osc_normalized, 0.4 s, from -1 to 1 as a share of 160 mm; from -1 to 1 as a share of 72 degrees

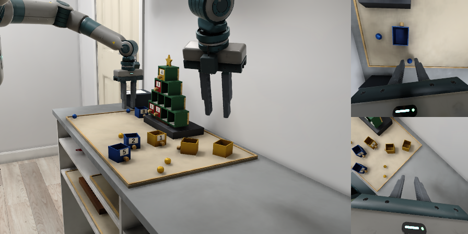R 563 -438 207, 31 22 -93, 58 -82 0, 34. L 645 323 43, -1 0 -100, -99 -17 0, 34. Base. Camera 85 -1043 395, 49 83 -26, 86 -50 3

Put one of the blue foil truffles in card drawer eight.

[0.000, 0.000, 0.000, 0.000, 0.000, 0.000, 0.47, -0.001, 0.002, -0.029, 0.000, 0.000, 0.000, 0.46, 0.000, 0.000, 0.000]
